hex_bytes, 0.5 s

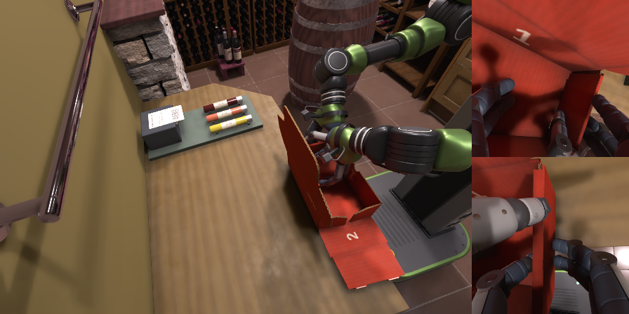R 167 563 436, -27 92 -29, -29 21 93, 7, tips 0 -14 144, 12 11 146, -12 10 145. L 153 537 376, -41 89 21, -44 -39 80, 96, tips 0 61 144, 12 -52 147, -12 -53 147. Base. Camera 1410, -10 78 61, 99 12 0

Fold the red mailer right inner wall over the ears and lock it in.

7FD8007FC800800800FFF8008108028007F57F48007DE7F27F48048038008008005808007A280C800800800800800800800800800
